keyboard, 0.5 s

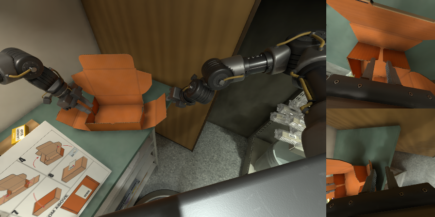R 39 516 447, -42 76 49, 88 47 3, 25. L -350 530 407, 43 90 2, -3 -1 100, 29. Base. Camera 1388, 0 80 61, 100 0 0

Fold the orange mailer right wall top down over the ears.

R> a45 r22 s2 z36 L> z3
